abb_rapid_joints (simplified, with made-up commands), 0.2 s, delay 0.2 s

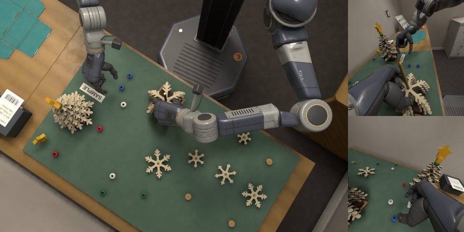R joints 79 88 -94 121 65 -46 66, 463 -210 115, 9 41 -91, 99 -12 5, 30, tips 15 16 125, 15 77 125, 6 43 74, -10 40 66, -21 39 60. L joints 35 85 -89 89 119 -58 -15, 430 -8 116, -38 -20 -90, -39 92 -5, 25, tips 15 -19 125, 15 -75 126, 6 -44 74, -10 -41 66, -21 -39 59. Torso joints 513. Base. Camera 582 96 1173, -11 -5 -99, -44 90 0
T_ROB_R: MoveAbsJ [79.4,87.9,-94.1,120.8,65.0,-45.6,65.5], v10, fine, tool0;
T_ROB_R: g_MoveTo 29.5;
T_ROB_R: Set_thumb [15.1,15.7,124.6];
T_ROB_R: Set_index [15.4,77.2,125.3];
T_ROB_R: Set_middle [6.0,43.3,74.3];
T_ROB_R: Set_ring [-10.1,40.2,65.7];
T_ROB_R: Set_little [-21.1,39.1,59.7];
T_ROB_L: MoveAbsJ [35.0,85.0,-89.1,88.9,119.2,-58.1,-15.3], v10, fine, tool0;
T_ROB_L: g_MoveTo 25.2;
T_ROB_L: Set_thumb [15.0,-19.1,124.6];
T_ROB_L: Set_index [15.0,-74.6,125.7];
T_ROB_L: Set_middle [6.3,-43.8,74.4];
T_ROB_L: Set_ring [-9.8,-40.7,65.6];
T_ROB_L: Set_little [-21.4,-39.2,59.2];
Set_torso [513.0];
Set_base [0.0,0.0,0.0];

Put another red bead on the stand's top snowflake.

T_ROB_R: MoveAbsJ [79.3,87.8,-94.2,120.8,64.9,-45.5,65.5], v10, fine, tool0;
T_ROB_R: g_MoveTo 29.7;
T_ROB_R: Set_thumb [15.2,15.5,124.6];
T_ROB_R: Set_index [15.4,77.4,126.0];
T_ROB_R: Set_middle [6.0,43.3,74.4];
T_ROB_R: Set_ring [-10.2,40.2,65.3];
T_ROB_R: Set_little [-21.4,39.1,58.9];
T_ROB_L: MoveAbsJ [32.7,87.8,-85.2,81.3,122.4,-63.6,-17.2], v200, fine, tool0;
T_ROB_L: g_MoveTo 24.6;
T_ROB_L: Set_thumb [15.1,-19.2,124.6];
T_ROB_L: Set_index [14.9,-75.2,125.6];
T_ROB_L: Set_middle [6.3,-43.9,74.6];
T_ROB_L: Set_ring [-9.8,-40.7,65.8];
T_ROB_L: Set_little [-20.9,-38.9,58.8];
Set_base [-0.1,0.0,0.0];
